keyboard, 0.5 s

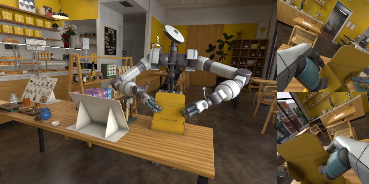R 169 356 1138, 83 50 -27, -30 -1 -95, 5, tips 22 47 152, 30 73 154, 5 73 154. L 329 357 1085, -83 50 25, 29 1 96, 32, tips 20 -33 152, 30 -84 154, 6 -86 154. Base. Camera 530, 1 21 98, 100 -4 0

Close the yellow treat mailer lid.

R> x5 thumb 0 5 -2 index 0 -4 -1 middle 0 -2 -1 L> a23 w6 x7 thumb 0 2 1 index 0 -1 1 middle 0 1 0
